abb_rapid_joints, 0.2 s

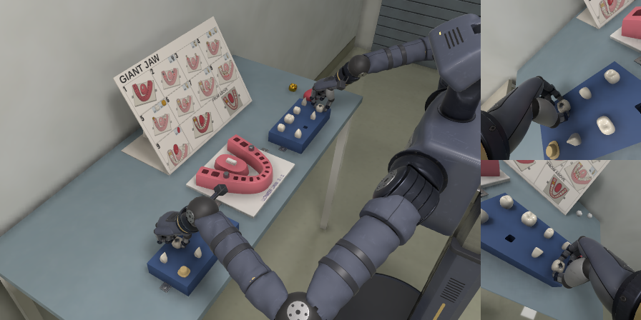R joints 82 79 -97 120 52 -52 53, 495 -338 60, 0 0 -100, 100 3 0, 11, tips 15 29 124, 15 66 125, 6 44 71, -9 40 62, -21 39 56. L joints 28 69 -28 102 57 -62 25, 546 424 61, 0 0 -100, -100 -2 0, 11, tips 15 -29 124, 15 -67 125, 7 -44 73, -10 -41 64, -21 -39 58. Torso joints 656. Base. Camera 15 943 1020, 40 -62 -68, -84 -55 1
T_ROB_R: MoveAbsJ [81.7,78.7,-96.6,119.7,51.6,-51.8,53.4], vmax, fine, tool0;
T_ROB_R: g_MoveTo 11.0;
T_ROB_R: Set_thumb [15.1,29.0,124.3];
T_ROB_R: Set_index [15.2,65.9,125.3];
T_ROB_R: Set_middle [6.0,44.1,70.6];
T_ROB_R: Set_ring [-9.4,40.3,62.3];
T_ROB_R: Set_little [-20.6,39.3,56.4];
T_ROB_L: MoveAbsJ [28.0,68.8,-27.7,101.8,57.3,-61.6,25.0], vmax, fine, tool0;
T_ROB_L: g_MoveTo 10.9;
T_ROB_L: Set_thumb [15.2,-29.4,124.4];
T_ROB_L: Set_index [15.2,-66.8,125.3];
T_ROB_L: Set_middle [6.5,-43.6,72.5];
T_ROB_L: Set_ring [-9.6,-40.6,64.4];
T_ROB_L: Set_little [-21.2,-39.3,58.2];
Set_torso [656.3];
Set_base [0.0,0.0,0.0];

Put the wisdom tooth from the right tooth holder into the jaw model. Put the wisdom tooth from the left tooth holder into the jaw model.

T_ROB_R: MoveAbsJ [83.8,79.3,-94.6,120.6,55.3,-54.7,51.2], vmax, fine, tool0;
T_ROB_R: g_MoveTo 0.0;
T_ROB_R: Set_thumb [17.1,46.5,119.4];
T_ROB_R: Set_index [18.2,49.2,120.4];
T_ROB_R: Set_middle [6.0,44.1,68.3];
T_ROB_R: Set_ring [-10.4,40.3,60.0];
T_ROB_R: Set_little [-20.2,39.9,55.3];
T_ROB_L: MoveAbsJ [30.1,69.5,-27.0,102.7,58.9,-64.2,24.8], vmax, fine, tool0;
T_ROB_L: g_MoveTo 0.0;
T_ROB_L: Set_thumb [16.2,-47.4,119.4];
T_ROB_L: Set_index [17.2,-49.8,120.3];
T_ROB_L: Set_middle [6.5,-43.6,69.5];
T_ROB_L: Set_ring [-9.6,-40.6,61.4];
T_ROB_L: Set_little [-20.2,-39.3,55.2];
